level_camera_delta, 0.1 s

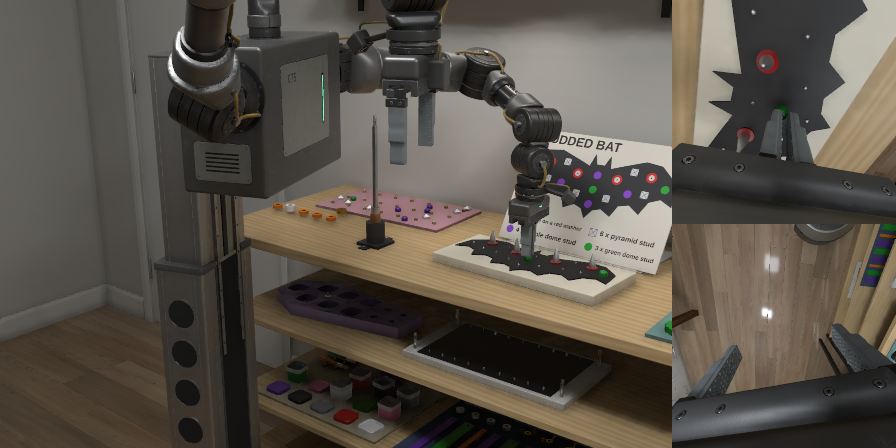R 97 228 1095, 0 100 0, 38 0 92, 110. L 422 622 1802, 0 100 0, -61 0 -79, 7. Base. Camera 679, -1 29 96, 100 2 0

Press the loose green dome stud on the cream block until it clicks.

R500500500 L500500500500500500493 B500500500
